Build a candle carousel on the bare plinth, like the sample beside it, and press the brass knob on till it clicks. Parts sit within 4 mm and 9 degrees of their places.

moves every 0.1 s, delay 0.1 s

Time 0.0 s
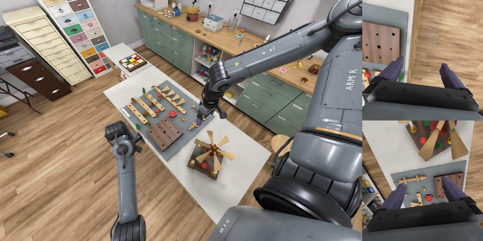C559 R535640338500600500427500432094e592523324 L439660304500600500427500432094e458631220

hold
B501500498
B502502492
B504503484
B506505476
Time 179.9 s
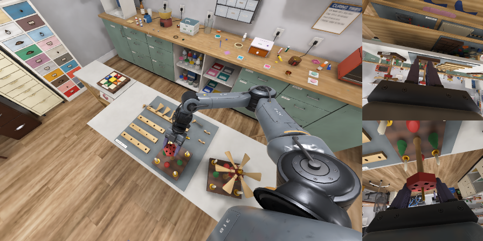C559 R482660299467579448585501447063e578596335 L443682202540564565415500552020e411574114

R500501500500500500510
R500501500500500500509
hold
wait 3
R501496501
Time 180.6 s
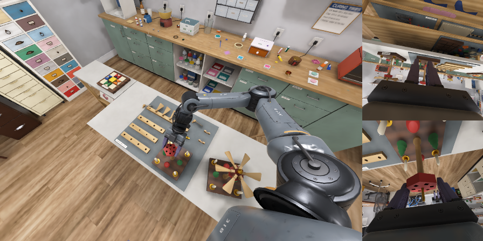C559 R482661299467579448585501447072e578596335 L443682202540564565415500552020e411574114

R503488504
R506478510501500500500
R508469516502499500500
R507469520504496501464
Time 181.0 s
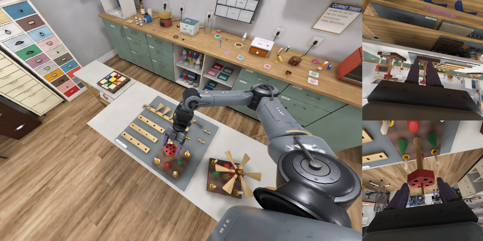C559 R483656301467579448585501447072e580594335 L443682202540564565415500552020e411573114

R503483523508492502500e497483505
R499496525512489503500e492482506
R497502528513488503500e489483506
R497503531514488503500e490483505
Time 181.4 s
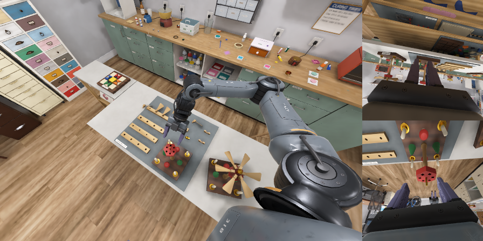C559 R485647309469583453589508455072e579586337 L443682202540564565415500552020e411574114

R496503533514489503500e491485504
R496504535514489503500e492487503
R496505536513488503500e491487503
R495505538514488504500e492487503
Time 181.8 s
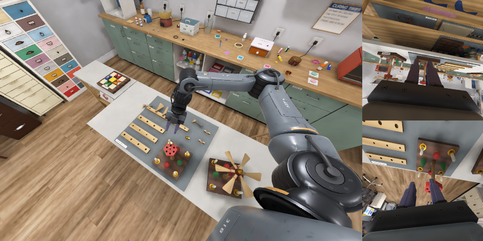C559 R483649325472590467595521477036e575579339 L443682202540564565415500552020e411574114

R495506539514489504500
R495508539514489503500
R495511538514488503500
R495511538514488504500
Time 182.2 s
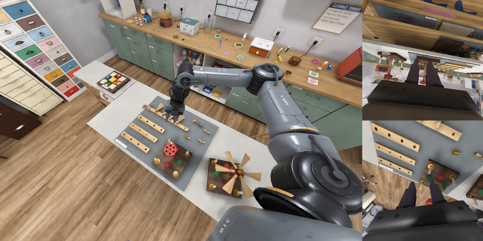C559 R481652342472594482596528500036e571576340 L443682202540564565415500552020e411573114

R495513539513489504500
R495515538513489503500
R495518536514488503500
R495521534514488504500
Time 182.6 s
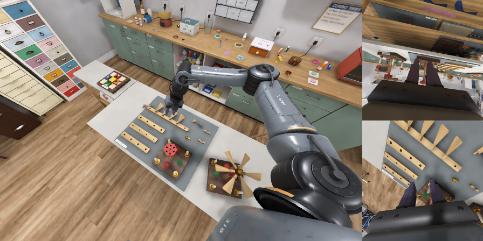C559 R479657359469595495592531523036e568577340 L443682202540564565415500552020e411573114

R496523532514488504500
R496526530514489504500
R495528527514489504500
R495527522513488502500
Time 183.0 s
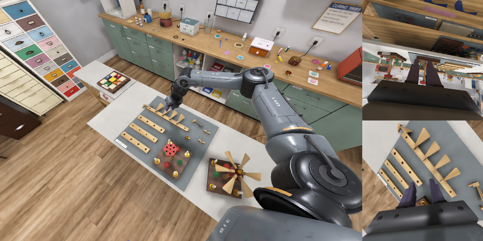C559 R477666372464593507585529543036e567580340 L443682202540564565415500552020e411573114

R493518514512487500500
R489510508512486498500
R486507506511486497500
R485509505510487497500
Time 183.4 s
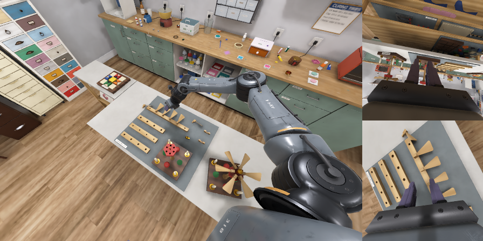C559 R474675380461590517574520564036e563584340 L443682202540564565415500552020e411573114

R486514505510487497500
R489518503509489496500
R493517502506492497500
R495512501504495499500
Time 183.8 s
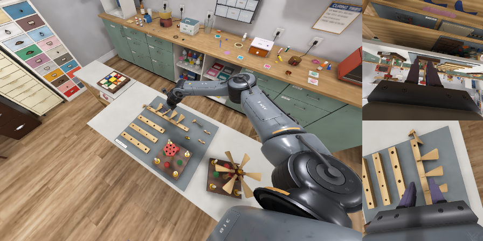C559 R468681383461589523560506580036e555586339 L443682202540564565415500552020e411573114

R499508501503497499500
R499504500
R499501500
hold
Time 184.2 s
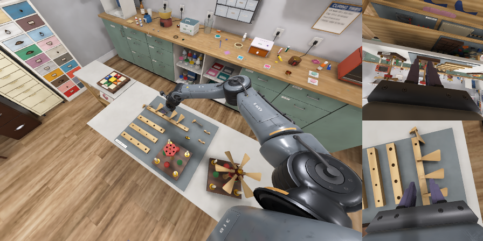C559 R466686383462589526554499584036e553588338 L443682202540564565415500552020e411573114

hold
hold
R500500500
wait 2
R497508501
R494517503499499501500
R492523503
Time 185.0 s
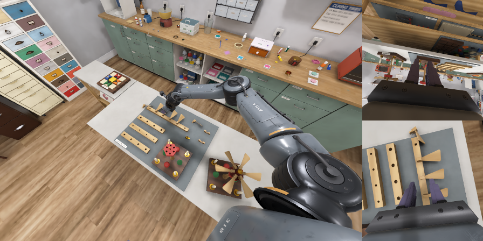C559 R466687384462589526555499584036e552589338 L443682202540564565415500552020e411573114

R492525503
R492524503
R494521503
R496516503
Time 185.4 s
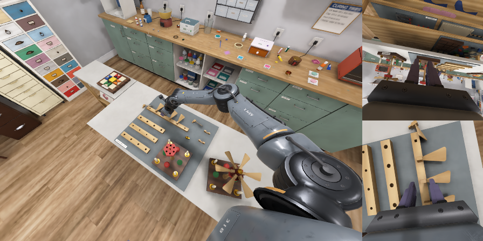C559 R462697385460589525554501584036e543596334 L443682202540564565415500552020e411573114

R497512503
R498508502
R499504501
R500501501
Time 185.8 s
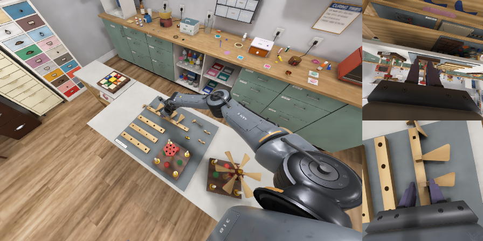C559 R460703386460588525554501584036e538600331 L443682202540564565415500552020e411573114

hold
R499500499500500500464
hold
hold
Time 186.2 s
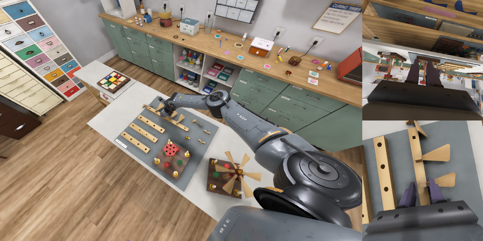C559 R460704386461588525554500584036e538600331 L443682202540564565415500552020e411573114

hold
hold
hold
hold
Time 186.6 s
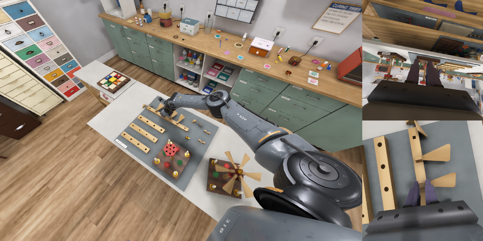C559 R460704386461588525554500584017e538600331 L443682202540564565415500552020e411573114

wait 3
R500490500
R500478500
R500466499500498501500
R502458495500496500500
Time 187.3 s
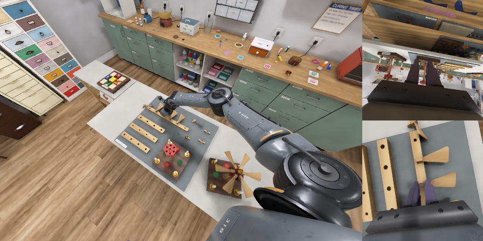C559 R460699386460588525554500584017e540597333 L443682202540564565415500552020e411573114

R503452488500491500500
R503450480499485500500
R504452474499482500500
R504454470500481500500
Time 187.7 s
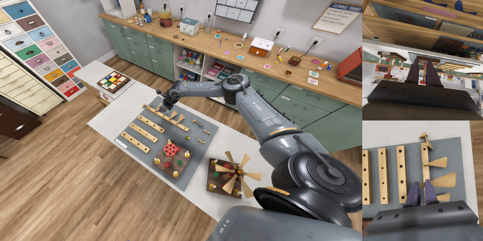C559 R461679381457588520542500591017e552585339 L443682202540564565415500552020e411573114

R505459467500481500500
R506462465499481500500
R507466463499481500500e518480502
R507470462500481500500e517481500
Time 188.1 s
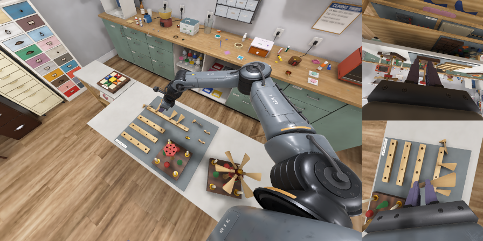C559 R464660367453588507515500599017e564574341 L443682202540564565415500552020e411573114

R507475460500481500500
R508478459499481499500
R508481459499481499500
R508484459500481500500
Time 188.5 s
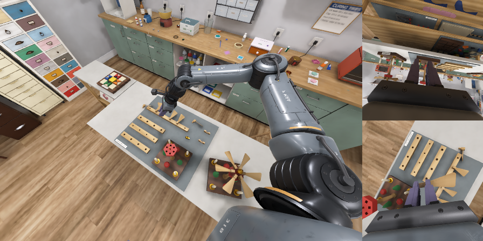C559 R467648350453588494487500599017e571567341 L443682202540564565415500552020e411573114

R508488459500481500500
R508489460499481500500
R508491461499481500500
R508494462500481500500
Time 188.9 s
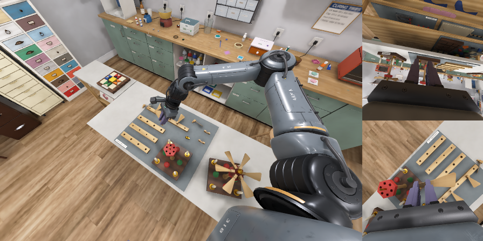C559 R470643334456588483462499593017e574565340 L443682202540564565415500552020e411573114

R508496464500481500500e496492500
R508496466500481500500e494492500
R507497468499481500500
R507500470499481500500
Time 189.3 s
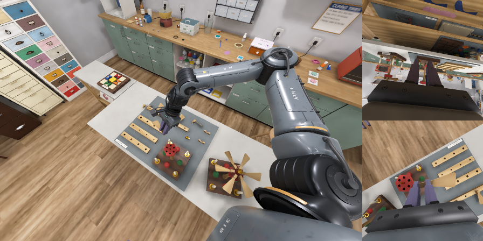C559 R475640316464588470434499575017e573562340 L443683202540564565415500552020e411574114

R506503475500483500500
R505507480500485500500
R503514488500491500500
R501518496500497500500
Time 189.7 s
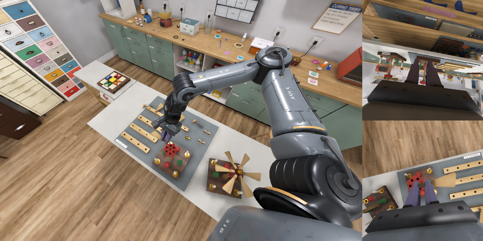C559 R479641304473588461418499557017e571561339 L444682202541564565416500554020e410573115

R501514499
R500507500500500500500
hold
hold
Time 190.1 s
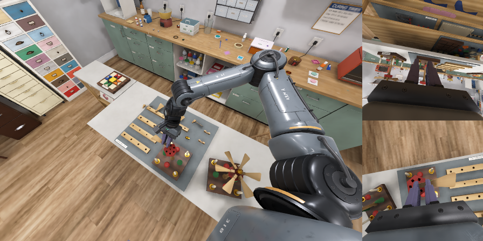C559 R480646303474588461416499555017e569564339 L444682202541564565416500554020e410573115

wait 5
R500501500501500499500
R500504500501499498500
R500506501502499498500
R500505501
